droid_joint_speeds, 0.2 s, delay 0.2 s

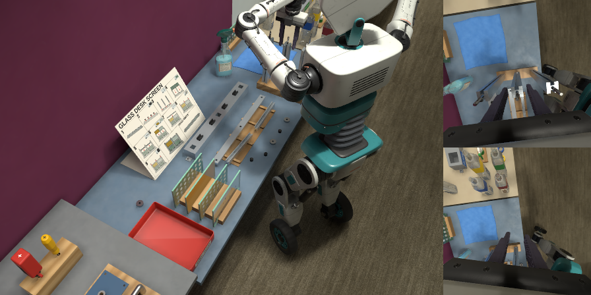R joints 120 53 -94 95 -70 108 -60, 440 -291 1118, 0 0 -100, -97 -25 0, 39. L joints 105 7 -90 84 104 -93 19, 434 -30 1019, 0 1 -100, -86 -52 -1, 52. Torso joints 354. Base. Camera -737 989 2108, 56 -31 -77, -50 -87 -1

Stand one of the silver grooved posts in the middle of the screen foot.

[0.00, 0.00, 0.00, 0.00, 0.00, 0.00, 0.00, 0.70, -0.01, 0.00, -0.01, 0.01, -0.01, 0.01, 0.00, 0.91, 0.000, 0.000, 0.000, 0.00]
